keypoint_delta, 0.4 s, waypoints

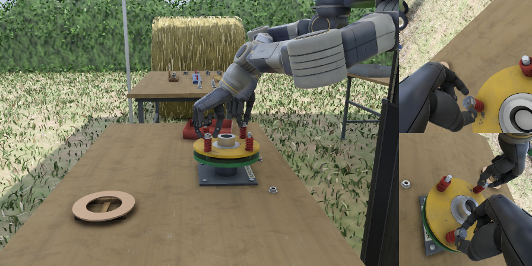R 137 273 1055, 0 100 2, -61 1 -80, 5, tips 16 34 124, 15 63 125, 7 44 71, -10 40 62, -22 39 57. L 22 273 933, 0 100 0, 100 0 -4, 14, tips 14 -26 124, 15 -68 125, 6 -43 70, -10 -40 63, -21 -39 57. Base. Camera 424, 0 28 96, 100 1 0

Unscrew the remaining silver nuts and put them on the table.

R500501502488500498513500498t498505499i501492498m500500500r500501499l500501499 L500501499491499487509499515t500500500i500500500m500500502r500500503l500500502 B500500500
